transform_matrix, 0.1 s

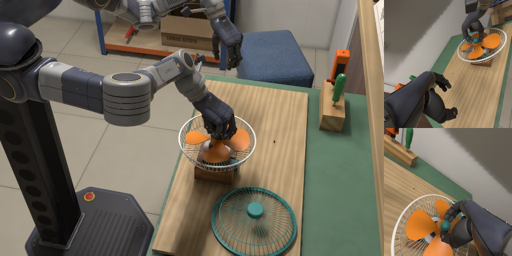R 513 -16 170, 0 -1 -100, 99 -16 0, 29, tips 15 25 124, 24 69 125, 7 69 125, -10 41 66, -21 39 59. L 481 259 217, 0 -1 -100, -81 58 0, 48, tips 15 -15 124, 23 -78 126, 6 -78 126, -10 -40 66, -21 -40 59. Base. Camera 642 -917 1052, -16 70 -69, 98 22 0
right matrix: 0.158 0.987 -0.004 0.513 0.987 -0.158 -0.008 -0.016 -0.009 -0.003 -1.000 0.170; gripper: 0.029; thumb: 0.015 0.025 0.124; index: 0.024 0.069 0.125; middle: 0.007 0.069 0.125; ring: -0.010 0.041 0.066; little: -0.021 0.039 0.059
left matrix: -0.584 -0.812 0.001 0.481 -0.812 0.584 -0.005 0.259 0.004 -0.004 -1.000 0.217; gripper: 0.048; thumb: 0.015 -0.015 0.124; index: 0.023 -0.078 0.126; middle: 0.006 -0.078 0.126; ring: -0.010 -0.040 0.066; little: -0.021 -0.040 0.059
base: 0.000 0.000 0.000

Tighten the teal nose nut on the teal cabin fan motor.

right matrix: -0.270 0.963 0.000 0.513 0.963 0.270 -0.004 -0.017 -0.004 -0.001 -1.000 0.170; ring: -0.010 0.041 0.065
left matrix: -0.584 -0.812 0.001 0.481 -0.812 0.584 -0.005 0.259 0.003 -0.003 -1.000 0.217; index: 0.024 -0.079 0.126; middle: 0.006 -0.079 0.125
